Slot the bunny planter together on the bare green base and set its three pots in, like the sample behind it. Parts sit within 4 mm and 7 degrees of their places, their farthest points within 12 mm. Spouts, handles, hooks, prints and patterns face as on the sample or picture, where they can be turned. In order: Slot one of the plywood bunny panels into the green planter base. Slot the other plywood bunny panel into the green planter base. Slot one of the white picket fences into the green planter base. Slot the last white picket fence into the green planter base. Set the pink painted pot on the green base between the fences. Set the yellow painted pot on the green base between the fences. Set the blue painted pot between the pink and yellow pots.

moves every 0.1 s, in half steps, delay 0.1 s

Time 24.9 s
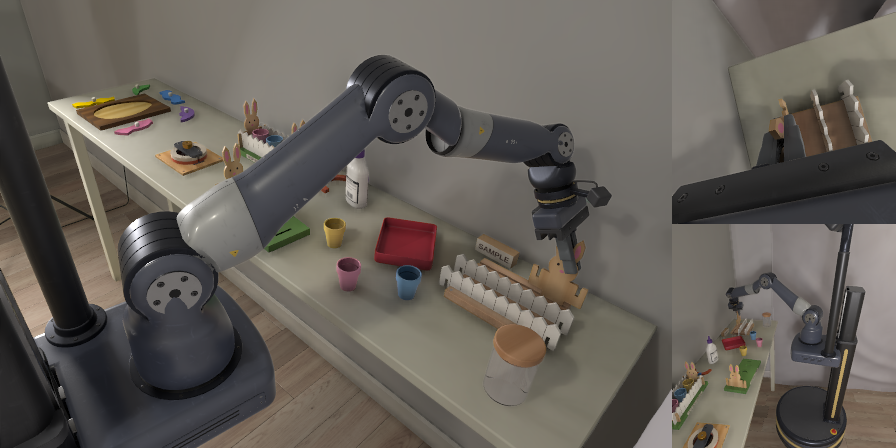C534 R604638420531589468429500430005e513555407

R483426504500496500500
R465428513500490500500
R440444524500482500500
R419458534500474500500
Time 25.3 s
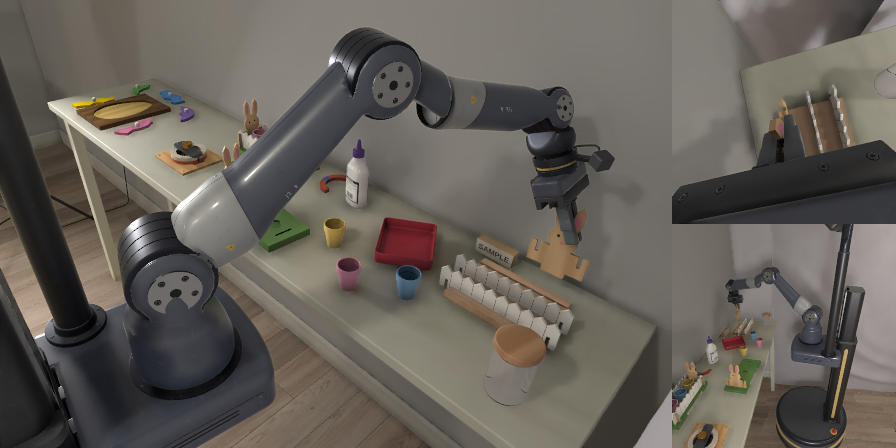C534 R599623422533589469433500426005e507546405

R406470540500470500500
R402480540500468500500
R401486542500468500500
R401488542499470502500
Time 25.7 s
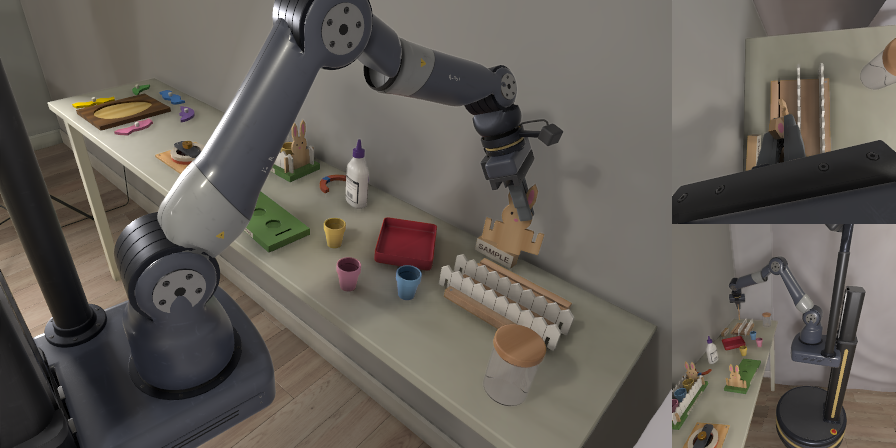C534 R578617431540589478452500413005e491530404

R401490542499470502500
R401492542501468503500
R401496542502468501500
R398498543500468500500
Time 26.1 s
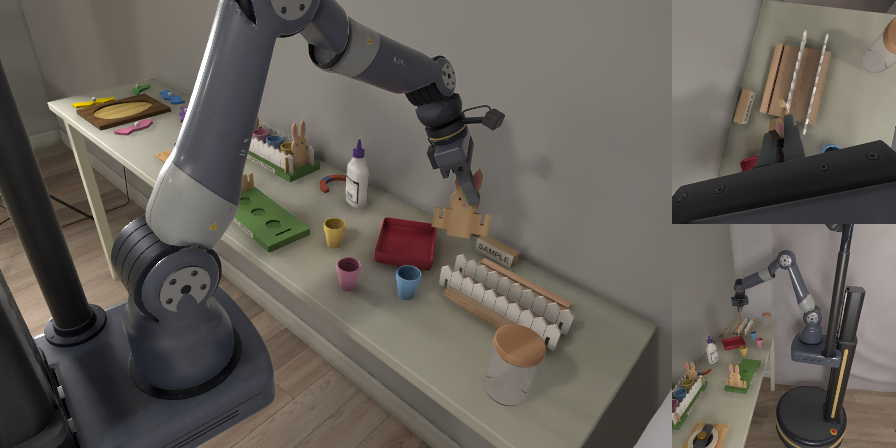C534 R557615441544589488474500403005e476521402

R399498541499468502500
R401500542499468502500
R401502542502470501500
R400502544502468501500
